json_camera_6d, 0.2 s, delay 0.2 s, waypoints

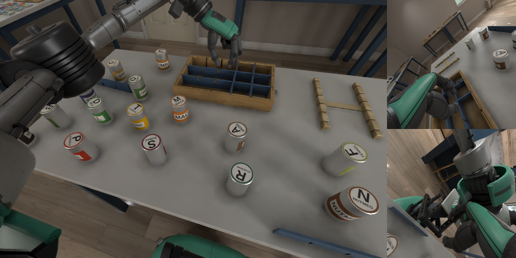R 245 103 167, -37 44 81, -28 79 -55, 40, tips 15 19 124, 24 74 126, 6 75 125, -10 41 66, -21 39 59. L 93 -204 518, 15 63 76, -94 -14 30, 20, tips 15 -29 124, 23 -64 125, 7 -64 126, -10 -41 66, -21 -39 59. Base. Head 17 43. Camera 1245, -5 -61 -79
{"right": {"position": [0.245, 0.103, 0.167], "rotation": [0.885, 0.433, 0.170, -0.277, 0.785, -0.554], "gripper": 0.040, "thumb": [0.015, 0.019, 0.124], "index": [0.024, 0.074, 0.126], "middle": [0.006, 0.075, 0.125], "ring": [-0.010, 0.041, 0.066], "little": [-0.021, 0.039, 0.059]}, "left": {"position": [0.093, -0.204, 0.518], "rotation": [-0.294, 0.762, -0.578, -0.944, -0.138, 0.298], "gripper": 0.020, "thumb": [0.015, -0.029, 0.124], "index": [0.023, -0.064, 0.125], "middle": [0.007, -0.064, 0.126], "ring": [-0.010, -0.041, 0.066], "little": [-0.021, -0.039, 0.059]}, "base": [0.000, 0.000, 0.000], "head": [0.298, 0.751]}

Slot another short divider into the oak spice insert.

{"right": {"position": [0.246, 0.111, 0.177], "rotation": [0.884, 0.435, 0.169, -0.281, 0.785, -0.552], "gripper": 0.026, "thumb": [0.015, 0.028, 0.124], "index": [0.024, 0.065, 0.126], "middle": [0.006, 0.066, 0.125], "ring": [-0.010, 0.041, 0.065], "little": [-0.021, 0.039, 0.059]}, "left": {"position": [0.081, -0.205, 0.520], "rotation": [-0.294, 0.762, -0.577, -0.945, -0.142, 0.293], "gripper": 0.015, "thumb": [0.015, -0.034, 0.123], "index": [0.023, -0.063, 0.125], "middle": [0.007, -0.061, 0.124], "ring": [-0.010, -0.041, 0.066], "little": [-0.021, -0.039, 0.059]}, "base": [0.001, 0.000, 0.000], "head": [0.296, 0.748]}
